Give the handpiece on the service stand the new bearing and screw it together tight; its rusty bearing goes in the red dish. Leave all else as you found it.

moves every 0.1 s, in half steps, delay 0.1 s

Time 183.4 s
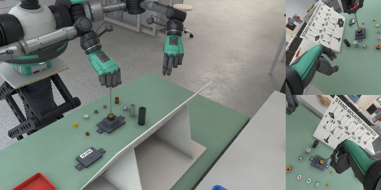C534 R477624447504600506576501435000t518539605i520550606m507544571r490540563l479539557e387588411 L529625486500600500509500600027t515474624i524432626m507433625r490460566l478461560e495584582

Rm500500497r500500497l500500498
Rm500500497r500500497l500500498
R498514500m500500497l500500498
R500506502m500500497r500501497l500501498
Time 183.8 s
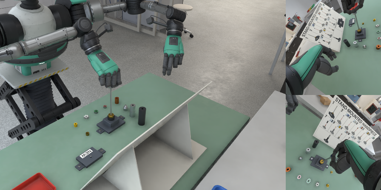C534 R477624447504600506576501435000t518539605i520550606m507544567r490540560l479540555e387588411 L529624486500600500509500600027t515474624i524432626m507433625r490460566l478461560e495584582

R500496502r500500498l500500498
R500492502505500495500t500503499i500499499m500500501r500500501l500500501
R500492502513500488500t500499500i499505500m500500506r500500504l501499504
R500496502516500486500t500496501i499509501m499500509r500500508l500499504
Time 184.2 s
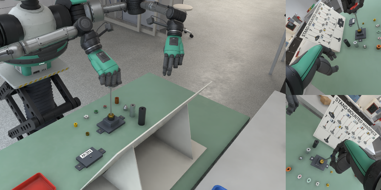C534 R477623448504600508576502435000t518539605i520550607m507544565r491540558l479540553e387588411 L530625486500600500509500600027t515474624i524432626m507433625r490460566l478461560e495584582

R500498502517500488500
R500498502511500493500i499504501m500500503l500500502
R500498500m500500501
Rt500499500m500500501l500500502
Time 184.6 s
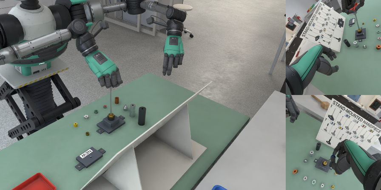C534 R477623448513597518576502435000t518536606i519558607m506544573r491540565l478539557e382591409 L529624486500600500509500600027t515474624i524432626m507433625r490460566l478461560e495584582

Rl500500502
hold
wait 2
R500508500
R500514500
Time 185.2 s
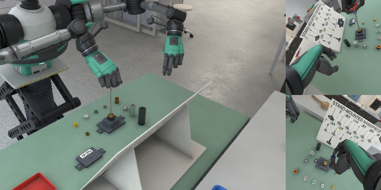C534 R477623448513597519576502435001t517535606i518559608m506543574r491540566l478539560e382591409 L529624486500600500509500600027t515474624i524432626m507433625r490460566l478461560e495584582

R500514498
R500514498
R500520500i500501501
R500526500
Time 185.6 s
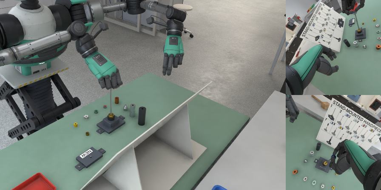C534 R478624448514597518576502435001t518535605i518558607m506543574r491540566l478539560e382592408 L529624486500600500509500600027t515474624i524432626m507433625r490460566l478461560e495584582

R500532498500500502500t499499502
R500534498i499502502
R500534498t499500501i499501501m500500499r500500499l501500499
R498534498m500500498
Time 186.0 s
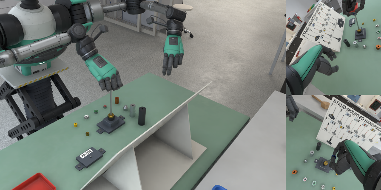C534 R478626448514597518576501435001t518535605i519558606m506544574r491540566l478539560e382593408 L529624486500600500509500600027t515474624i524432626m507433625r490460566l478461560e495584582

R500530498r500500498l500500498
R500524498m500500498
hold
hold
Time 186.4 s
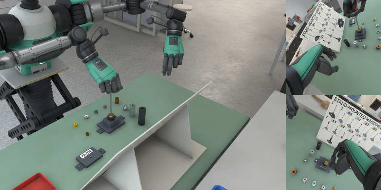C534 R478628448514597518576501435000t518536604i519558605m506544572r491540564l479539558e382594408 L529624486500600500509500600027t515474624i524432626m507433625r490460566l478461560e495584582

R498530498
R498544498
R500556498
R500560498
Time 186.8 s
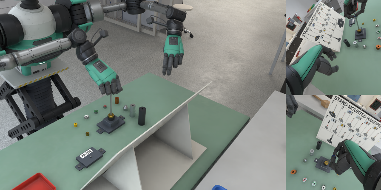C534 R478631448514597518576501435000t518536604i519558605m506544572r491540564l479539557e381595408 L529624486500600500509500600027t515474624i524432626m507433625r490460566l478461560e495584582

R498560498
R498562498
R498562498
R498564498
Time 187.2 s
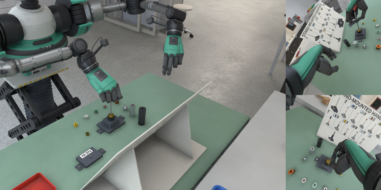C534 R478639448514597518576501435000t518537603i519558605m506544571r491540564l479539557e381599408 L529624486500600500509500600027t515474624i524432626m507433625r490460566l478461560e495584582

R498566498
R498564498
R498568500
R498564500
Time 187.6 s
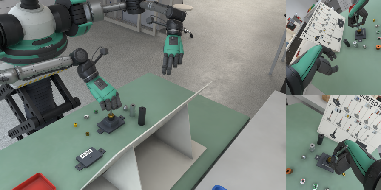C534 R478648448514597518576501435000t519536603i519558605m506544571r491540564l479539557e380603408 L529624486500600500509500600027t515474624i524432626m507433625r490460566l478461560e495584582

R498556498
R498548498
R498536498
hold
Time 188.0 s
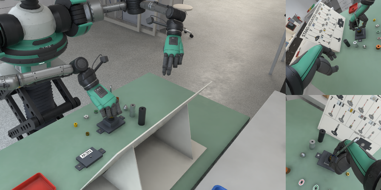C534 R478655448515597519576501435000t519536603i519558605m506544571r491540564l479539557e380606408 L529624486500600500509500600027t515474624i524432626m507433625r490460566l478461560e495584582

hold
R498514498t499498503
R498502498t498497503i499503503m500500501r499500501l500500501
R500494500t499493503i499507502m500500502r499500502l500500502
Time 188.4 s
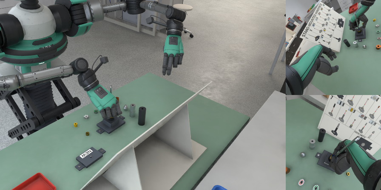C534 R478655448514597519576502435000t519536604i519558605m506544571r491540564l478539557e380606408 L529624486500600500509500600027t515474624i524432626m507433625r490460566l478461560e495585582

R500488500t499492503i499507502m500500502r500500502
R500488502t499493503i499506501m500500502
Rt499497500
Ri500501500
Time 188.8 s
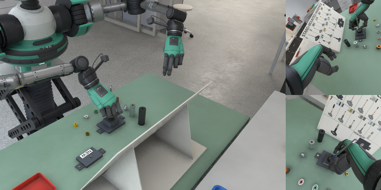C534 R478653448513597518576502435012t518528608i517566608m506543574r490540566l478539559e380605408 L529624486500600500509500600027t515474624i524432626m507433625r490460566l478461560e495584582

hold
R498500498
R493498493
R482496486t500497500i499502500
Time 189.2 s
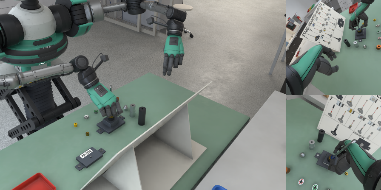C534 R477653447513597519576502435012t517528606i518566608m506543574r490540566l478539559e380605408 L530624486500600500509500600027t515474624i524432626m507433625r490460566l478461560e495584582

R462498483496500500500
R442502489492500503500t500498500
R431512515489500505500i500501500
R428520539487500506500
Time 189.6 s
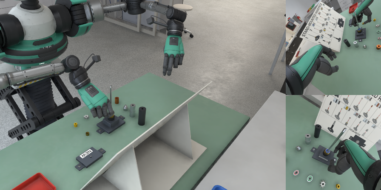C534 R466654446511598513576500435016t517525606i517568608m506543574r490540566l478539559e372604406 L529624486500600500509500600027t515474624i524432626m507433625r490460566l478461560e495584582

R431524547487500506500
R439522544487500506500
R456518534491500505500
R472510522494500503500
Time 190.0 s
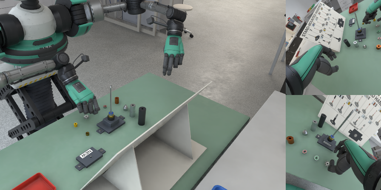C534 R454658454509600505576497435016t517525606i517569608m506543574r490540566l478539559e372606406 L530624486500600500509500600027t515474624i524432626m507433625r490460566l478461560e495584582

R487506510496500502500
R496502502
hold
hold
R500512500
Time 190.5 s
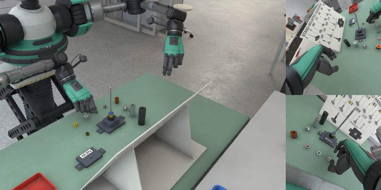C534 R452659456507600503576496435016t517525606i517569608m506543574r490540566l478539559e373606406 L530624486500600500509500600027t515474624i524432626m507433625r490460566l478461560e495584582

R500524500
R500536500
R500538500t500503500i500497500
R498534502t500505500i500495500
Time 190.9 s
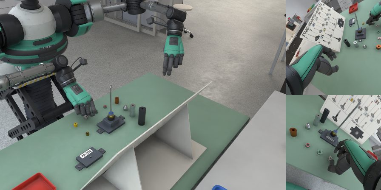C534 R452665456507600503576496435016t517525606i517568608m506543574r490540566l478539559e373609407 L529624486500600500509500600027t515474624i524432626m507433625r490460566l478461560e495584582

R498524500
R500512500i500495500
Rt500502500i500495500
Ri501495500
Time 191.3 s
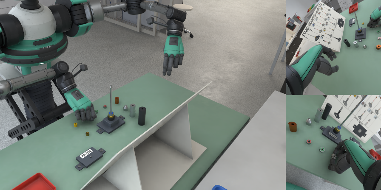C534 R452669456507600503576496435009t517530606i518564608m506543574r490540566l478539559e373611407 L529624486500600500509500600027t515474624i524432626m507433625r490460566l478461560e495584582

Rt500498500i500499499
Rt501501499i501498498m500500499r500500499l501500499
Rt501503498i501496497m500500497r500500497l501500497
Ri501496498
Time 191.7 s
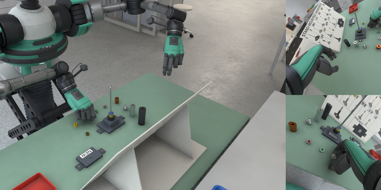C534 R452669456507600503576496435007t517530606i518561607m506543574r490540565l479539559e373611407 L530625486500600500509500600027t515474624i524432626m507433625r490460566l478461560e495584582

Rt500503499i500495499m500500497r500500497l501500497
Rm500500497r500500497
Rm500500497l500500498
Rm500500497r500500497l500500498
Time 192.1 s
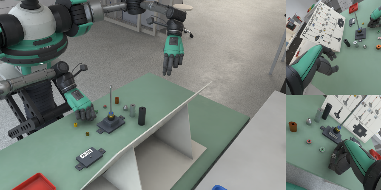C534 R452669456507600503576496435006t518532606i518561608m506544570r490540562l479539556e373611407 L529624486500600500509500600027t515474624i524432626m507433625r490460566l478461560e495584582

hold
R500498498m500500497r500501497l500501498
R500486498
R502468500m500500497l500501498
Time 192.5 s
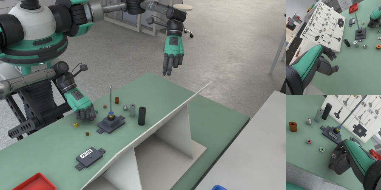C534 R452669456507600503576496435006t518532606i518561608m506544567r491540559l479540553e373611407 L529625486500600500509500600027t515474624i524432626m507433625r490460566l478461560e495584582

R506440499500494500500m500501498r499501499
R510414497500488500500
R512400497500484500500
R514398496500482502500i501494497m500501499r500501499l500501499
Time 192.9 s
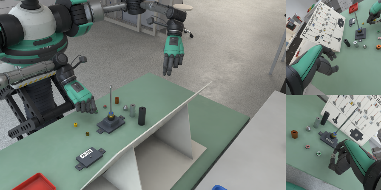C534 R453654456507600503580496440006t518532606i518561608m506544564r490542557l479541551e372602405 L530624486500600500509500600027t515474624i524432626m507433625r490460566l478461560e495584582

R516396496500482502500e491446493
R517396494500482500500e494446499
R525400493500480500500
R537406489502478500500
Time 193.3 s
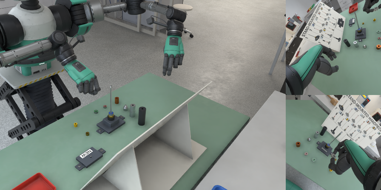C534 R456635455506600504586497450007t518532606i518561608m506545563r490542556l478542551e371594405 L530625486500600500509500600027t515474624i524432626m507433625r490460566l478461560e495585582

R558430483502478500500
R577458474500480500500
R579486474500484500500
R566502480500488498500
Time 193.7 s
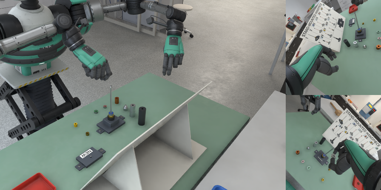C534 R470619450505600505594497465007t518532606i518561608m506545563r490542556l478542551e378589407 L529625486500600500509500600027t515474624i524432626m507433625r490460566l478461560e495584582

R539516487
R513522494
R502516500
hold
